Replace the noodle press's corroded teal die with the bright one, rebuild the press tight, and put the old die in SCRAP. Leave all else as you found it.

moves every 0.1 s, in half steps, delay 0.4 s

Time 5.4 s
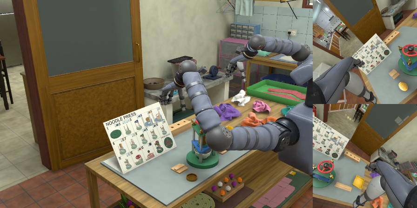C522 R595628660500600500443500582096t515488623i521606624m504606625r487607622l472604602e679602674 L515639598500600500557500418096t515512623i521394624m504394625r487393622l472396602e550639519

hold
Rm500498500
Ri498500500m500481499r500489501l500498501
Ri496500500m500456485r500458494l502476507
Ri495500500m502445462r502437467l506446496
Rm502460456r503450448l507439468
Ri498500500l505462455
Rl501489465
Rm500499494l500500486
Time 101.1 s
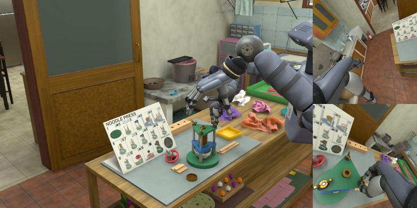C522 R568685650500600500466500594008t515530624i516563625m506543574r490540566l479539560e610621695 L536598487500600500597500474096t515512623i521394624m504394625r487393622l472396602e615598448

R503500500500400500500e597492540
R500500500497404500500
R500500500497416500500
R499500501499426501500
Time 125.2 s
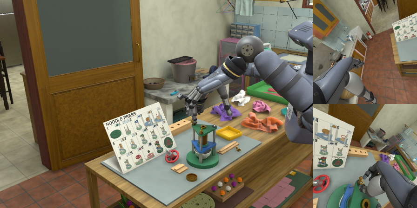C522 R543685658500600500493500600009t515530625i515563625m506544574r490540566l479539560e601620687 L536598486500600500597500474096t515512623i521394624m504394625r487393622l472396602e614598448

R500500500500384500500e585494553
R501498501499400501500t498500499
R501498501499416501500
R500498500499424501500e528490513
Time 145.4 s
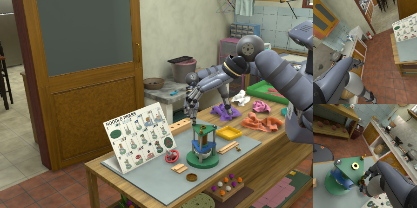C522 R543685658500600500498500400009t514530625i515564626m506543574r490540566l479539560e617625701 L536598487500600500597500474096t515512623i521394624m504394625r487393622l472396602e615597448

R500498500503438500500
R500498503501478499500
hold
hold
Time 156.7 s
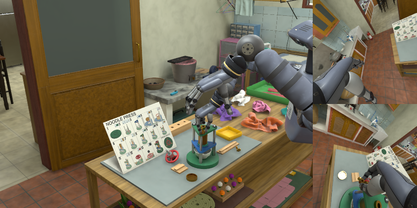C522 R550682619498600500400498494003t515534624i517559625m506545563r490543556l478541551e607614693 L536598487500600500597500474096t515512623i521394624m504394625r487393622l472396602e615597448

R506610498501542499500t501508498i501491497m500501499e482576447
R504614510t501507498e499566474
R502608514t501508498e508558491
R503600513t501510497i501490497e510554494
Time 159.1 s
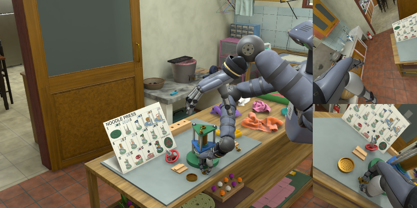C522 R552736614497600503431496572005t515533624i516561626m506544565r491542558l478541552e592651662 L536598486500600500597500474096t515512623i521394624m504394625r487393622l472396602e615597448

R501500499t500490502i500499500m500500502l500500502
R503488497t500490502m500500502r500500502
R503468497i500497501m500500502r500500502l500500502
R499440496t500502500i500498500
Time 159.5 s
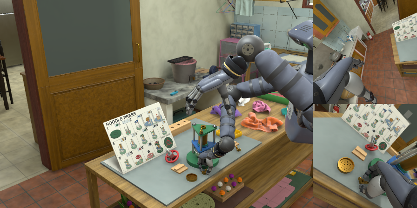C522 R552736614497600503431496572010t515530623i515568625m507542569r491539561l479539555e592651662 L536598486500600500597500474096t515512623i521394624m504394625r487393622l472396602e615597448

R498420491500496500500t500506500m500501501l500500502e489452512
R498402491500486500500t500507500m500501501e489432521
R496386493499478499500l501500501e495424531
R496380501499464499500m500501501e508414549
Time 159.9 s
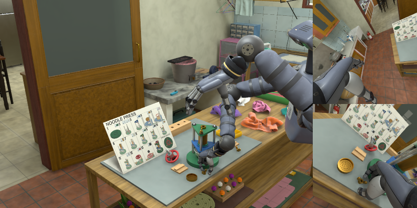C522 R553733614497600503431496572020t515520625i515568626m507542572r490540565l478539557e592649663 L536598486500600500597500474096t515512623i521394624m504394625r487393622l472396602e615597448

R495380512499450499500e523408562
R494386527500434497500e549408588
R492394539499422496500e573414601
R491416548499422496500e585432596
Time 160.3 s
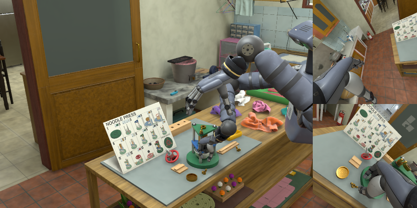C522 R552712612497600502425496566013t515526625i515567626m507543573r490540566l478539559e590636668 L536598486500600500597500474096t515512623i521394624m504394625r487393622l472396602e615597448

R493440552499428496500e586456582
R494466551499442499500e574478563
R494488548500456500500
R498504537500474500500
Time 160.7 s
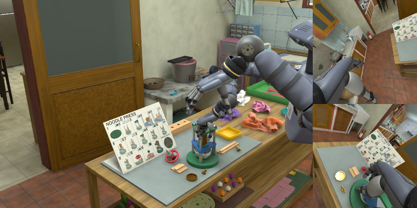C522 R550687617498600501403498523013t515527625i515567625m507543574r490540566l479539559e600616685 L536598486500600500597500474096t515512623i521394624m504394625r487393622l472396602e615597448

R499508523500490500500
R499508511
hold
R500500500500500500500
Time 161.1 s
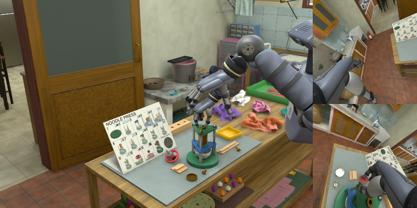C522 R549678628500600500402500478013t515527625i515567625m507543574r490540566l479539559e616609699 L536598487500600500597500474096t515512623i521394624m504394625r487393622l472396602e615597448

hold
hold
hold
hold
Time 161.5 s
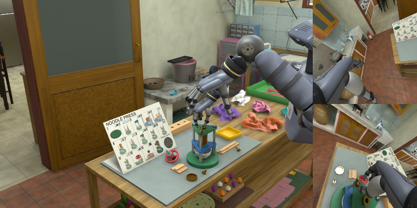C522 R549679631500600500404500473013t515527625i515567625m507543574r490540566l479539559e619610701 L536598486500600500597500474096t515512623i521394624m504394625r487393622l472396602e615597448

hold
R500510500t500504499i500497499
R501522501t500509498i501493498m500500499r500500498l500500499
R501528501t500503499i500498500m499500501r500500499l500499500
R500528500499502499500t500504499i500496500m500500499r500500499l500500499
R500520500t501507498i501493498m500500497r500500497l500500497
R500512500500496500500t500499500i499500500m500500501r500500501l500500501
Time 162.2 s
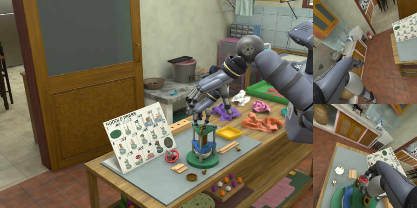C522 R549680631500600500404500473012t515528625i515566625m507543574r490540566l479539559e619611701 L536598486500600500597500474096t515512623i521394624m504394625r487393622l472396602e615597448

R501508501501468499500t499495501i499504501
R503504500501442499500t499493502i499506502l500500502e507478502
R501500501500436500500t499495501i499504501e502470496
R499498501499440501500t500498500i500501500
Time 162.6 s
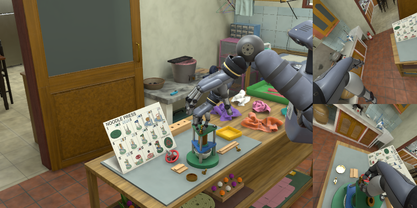C522 R549685631500600500403500474002t516535623i516560624m507543572r490540564l479539558e618614701 L536598487500600500597500474096t515512623i521394624m504394625r487393622l472396602e615597448

R497498500499442501500
R500500500500440500500t500501500i500499500e496556504
R501500501500436500500
R501500501499430501500t498503499i500497499
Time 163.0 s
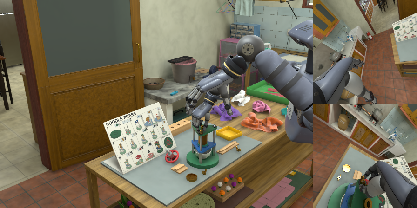C522 R549686631501600501418501443009t515530624i515564626m506543574r490540566l478539559e619610701 L536598486500600500597500474096t515512623i521394624m504394625r487393622l472396602e615597448

R501500499499426501500t497507499i502491498m500500498r500500499l501500499
R500500497500426500500t499509498i502489497m500500497r500500497l501500497
R499500499500428500500m500500497
R500500500500428500500t499501499i500497499m500500497r500500497l501500497
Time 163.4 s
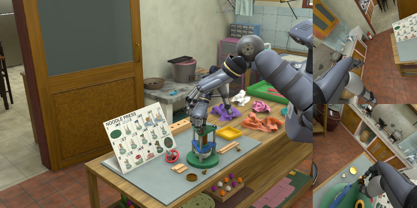C522 R549686632501600501452501413011t519529625i515566626m506543575r490540566l478539559e618619702 L536598486500600500597500474096t515512623i521394624m504394625r487393622l472396602e615597448

R501500501500432500500i500499500m500500497r500500497l500500498e453506456
R501500501500444500500m500500497l500501498
R501498501500462500500t499500500i500499500r500501498
R500500500500482500500i500499500r500501500l500501500
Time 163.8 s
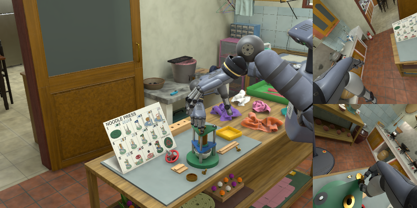C522 R549686631500600500505500400004t517533624i516561625m506543572r490540564l479539557e610626696 L536598486500600500597500474096t515512623i521394624m504394625r487393622l472396602e615597448

R500500500t499499501i500501500m500500501r500501501l500500501
Rr500500502l500500502
Rm500500502
R501498501503514500500m500500502r500500502
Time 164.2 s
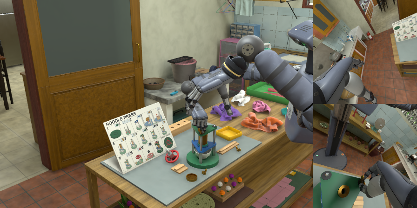C522 R549686631501600499545499411005t516532623i516562625m507543569r490540561l479540555e603627688 L536598486500600500597500474096t515512623i521394624m504394625r487393622l472396602e615597448

R501494501503558500500l501499501e536484540
R501488501500596500500i500499500
R503484503499606501500t499499500i499501500m500500502r500500502l500500502
R501486501499602501500l500500502e560454546 Le499500499
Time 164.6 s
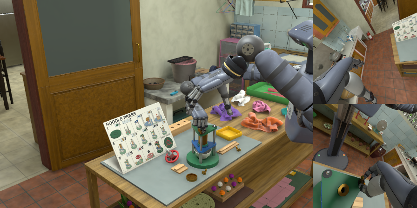C522 R549686631500600499547499412007t516531624i515563625m507543570r490541562l478540556e602627687 L536598486500600500597500474096t515512623i521394624m504394625r487393622l472396602e615597448

R500488497499586501500t500499500i500501500m500500502r500500502e541442528
R499490496499568501500m499500502e526448514
R500492497500562500500l500500501
R500492500500560500500
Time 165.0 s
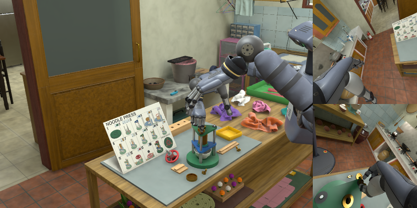C522 R549684632501600501489501401007t515531624i515563625m507543571r490541564l479539558e613624698 L536598487500600500597500474096t515512623i521394624m504394625r487393622l472396602e615597449

R503494500500560500500e504476499
R503496500500560500500e503508503
R500494500500560500500e500536506
R497494500500564500500e491544502
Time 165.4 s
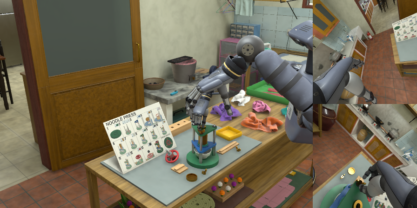C522 R549682631500600501437501422008t515530624i516564625m506543574r490541566l479539559e620612702 L536598486500600500597500474096t515512623i521394624m504394625r487393622l472396602e615597448

R496496501500576500500
R499500501500588500500
R500500500500598500500e440506454
R499500499500608500500
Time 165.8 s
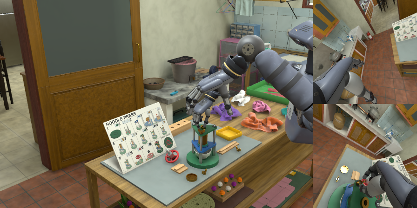C522 R550681631501600500409501458008t515530624i516564625m506543574r490541566l479539560e620612702 L536598486500600500597500474096t515512623i521394624m504394625r487393622l472396602e615597448

R499500499503614500500e420508422
R499502499503616497500e423500413
R499506499501616499500e434484414
R500510500501614499500e445494417
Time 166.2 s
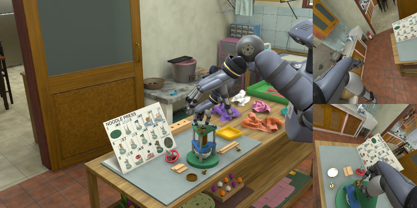C522 R549680632501600499402501521008t515530624i516564625m506543574r490541566l479539560e612617697 L536598487500600500597500474096t515512623i521394624m504394625r487393622l472396602e615597448

R503518500501580499500
R503528500501532499500
R500524503501472499500
R500514503500420500500e526478541
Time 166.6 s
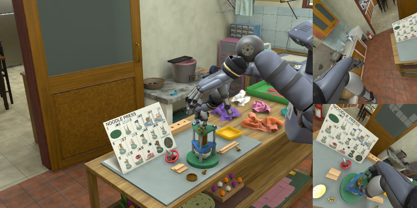C522 R549681631500600499454501589008t515530624i516564625m506543574r490541566l479539560e596617680 L536598486500600500597500474096t515512623i521394624m504394625r487393622l472396602e615597448

R501502501499392499500e543466563
R503498500499384499500
R503500500499384501500t499500500e569482581
R503500500499386501500
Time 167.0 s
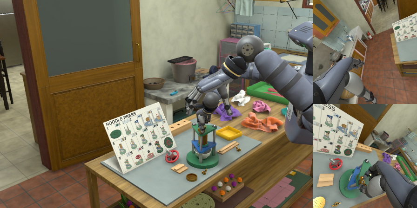C522 R549686631500600500478500597008t515530624i516564625m506543574r490541566l479539560e593619674 L536598486500600500597500474096t515512623i521394624m504394625r487393622l472396602e615597449

R503498500500390500500t498500500
R501498501500398500500e561484548
R501500501497408500500i499498500
R500498500497426500500t497500500
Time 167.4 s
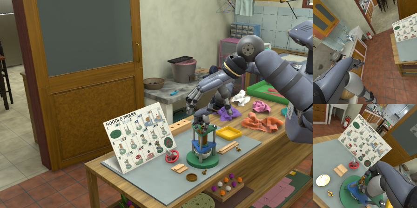C522 R549686631501600500412500548009t516530624i515564625m506543574r490541566l479539560e604614689 L536598486500600500597500474096t515512623i521394624m504394625r487393622l472396602e615597448

R499498501497440500500
R499500501497446500500
R499498501499446501500t498500500
R499500501501444501500i500498499e500532506
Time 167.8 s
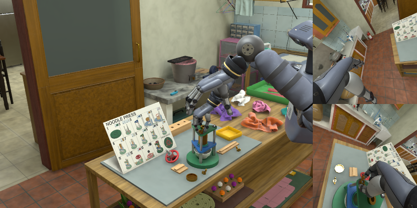C522 R549686631501600501404501473009t516530624i515565626m506543574r490541566l479539560e617611700 L536598487500600500597500474096t515512623i521394624m504394625r487393622l472396602e615597448

R499500501500442500500
R501500501497442500500t499500499i500498499e498556504
R500498500499438501500e490574495 Le501500501
R500498500501420501500e474586480
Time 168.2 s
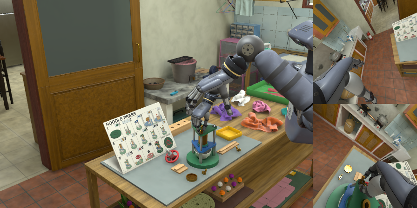C522 R549686631501600500424501434009t515530625i515564626m506543574r490541566l479539560e619609701 L536598486500600500597500474096t515512623i521394624m504394625r487393622l472396602e615597448

R500500500500402500500t499501500
R500502500500392500500
R500500500500398500500
R500494500500472500500e478496482
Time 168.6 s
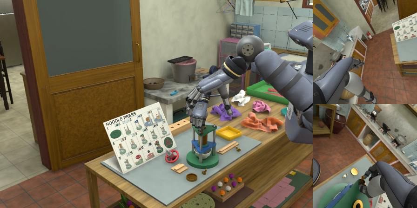C522 R549686631500600500460500408009t515529624i515564625m506543574r490541566l479539560e618622701 L536598486500600500597500474096t515512623i521394624m504394625r487393622l472396602e615597448

R500490500503562500500i500499500
R504486504503600500500e564476561
R504484504500602500500t501501500i500501500e563470553
R501486501500592503500t501500500i500501500e551466540
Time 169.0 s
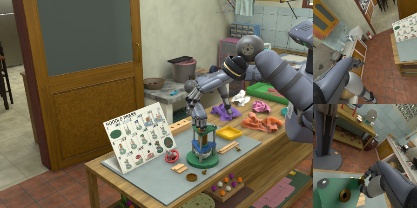C522 R549686631500600499534499406009t515529624i515564625m506543574r490541566l479539560e605632690 L536598486500600500597500474096t515512623i521394624m504394625r487393622l472396602e615597448

R499490496500580503500e537464526
R499492496500572500500e523468517
R499490499500568500500e511466506
R503492500500568500500e503464500
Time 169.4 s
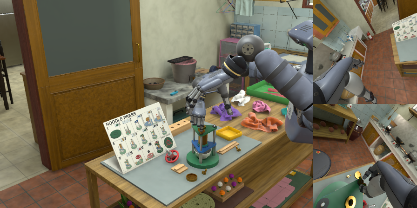C522 R549683632501600501475501403008t514530624i515563625m506543574r490541566l479539560e616627700 L536598487500600500597500474096t515512623i521394624m504394625r487393622l472396602e615597448

R503494500500568500500e497476497
R500494500500568500500
R497494500500576500500
R497498500500588500500
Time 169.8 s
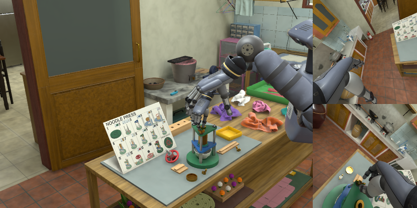C522 R549681631500600501427501432009t515530624i516563625m506543574r490541566l479539560e621619704 L536598486500600500597500474096t515512623i521394624m504394625r487393622l472396602e615597448

R499500499500598500500
R499500499500608500500e427504442
R500502500500614500500
R499502499503618500500e422512415
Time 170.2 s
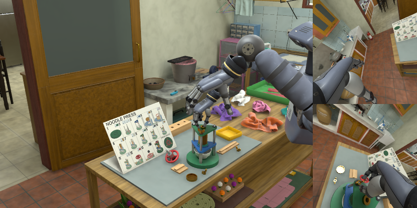C522 R549680632501600500402501479009t515530624i516563625m506543574r490541566l479539560e619617702 L536598487500600500597500474096t515512623i521394624m504394625r487393622l472396602e615597449

R501506499503618497500e429484411
R501506499501618499500e440466411
R500514500501604499500e457488431
R503526500501558499500e478516463
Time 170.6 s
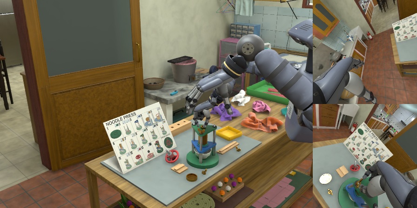C522 R549680632500600499417500555009t515530624i516563625m506543574r490541566l479539560e605618690 L536598486500600500597500474096t515512623i521394624m504394625r487393622l472396602e615597448

R501528501500504497500e495510491
R500518503499444499500
R501506501499400501500
R504500502500384500500e550470571
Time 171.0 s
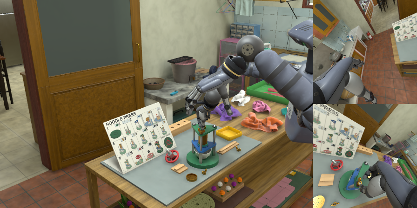C522 R549682631500600500487500599009t515530624i516563625m506543574r490541566l479539560e592616673 L536598486500600500597500474096t515512623i521394624m504394625r487393622l472396602e615597448

R503498500500382500500
R501500499499384499500e569480578
R500500500499386499500
R501500501499392501500e570488561
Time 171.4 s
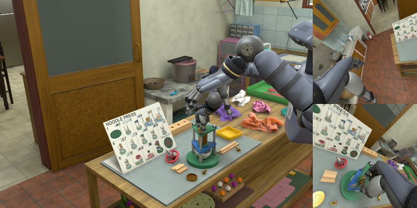C522 R549686631500600500455500589009t515530624i515564625m506543574r490541566l479539560e595615678 L536598486500600500597500474096t515512623i521394624m504394625r487393622l472396602e615597448

R501500501499400501500
R501498501497418500500t498500500
R500498500497436500500
R499500501497444500500
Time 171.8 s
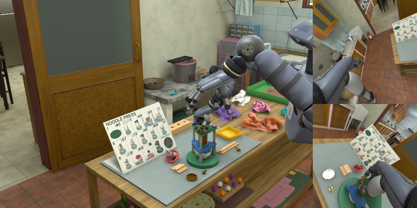C522 R549686631501600501402501522009t516530624i515564625m506543574r490541566l479539560e609611694 L536598486500600500597500474096t515512623i521394624m504394625r487393622l472396602e615597448

R499500501499448499500i499498500
R499498501500448500500
R499498501499446501500e505540512
R499500501499446501500i500498500e506568516
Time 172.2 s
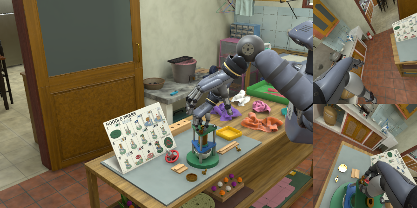C522 R549686631501600501409501459010t515529624i515565625m506543574r490541566l479539560e618608700 L536598487500600500597500474096t515512623i521394624m504394625r487393622l472396602e615597449

R500500500500444500500e499578508
R500500500500440500500t499501500i500498500e490578498 Le500500500
R500500500500422500500t498501500e474578480
R500500500500402500500i500497499
